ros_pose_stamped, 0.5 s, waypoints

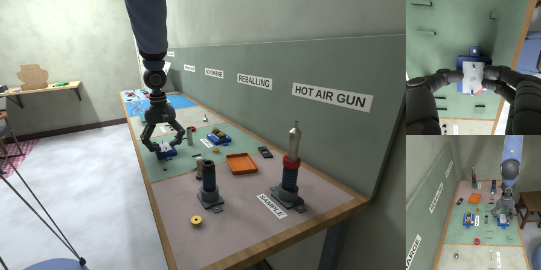R 675 -142 28, 0 0 -100, -99 11 0, 36, tips 0 -30 158, 15 28 160, -15 28 160. Base. Camera 465 -853 383, 43 81 -39, 87 -49 -6
pose: {position: {x: 0.6754, y: -0.1415, z: 0.0282}, orientation: {x: -0.668, y: 0.744, z: 0.002, w: 0.001}}
gripper: {position: 0.0358}
thumb: {thumb_x: 0.0000, thumb_y: -0.0305, thumb_z: 0.1581}
index: {index_x: 0.0152, index_y: 0.0279, index_z: 0.1602}
middle: {middle_x: -0.0152, middle_y: 0.0278, middle_z: 0.1603}
base: {forward: 0.0000, left: 0.0000, turn_left: 0.000}

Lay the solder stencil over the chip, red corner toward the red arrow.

pose: {position: {x: 0.6746, y: -0.1416, z: 0.0256}, orientation: {x: -0.668, y: 0.744, z: 0.002, w: 0.001}}
gripper: {position: 0.0339}
thumb: {thumb_x: 0.0000, thumb_y: -0.0306, thumb_z: 0.1572}
index: {index_x: 0.0152, index_y: 0.0278, index_z: 0.1612}
middle: {middle_x: -0.0152, middle_y: 0.0277, middle_z: 0.1612}
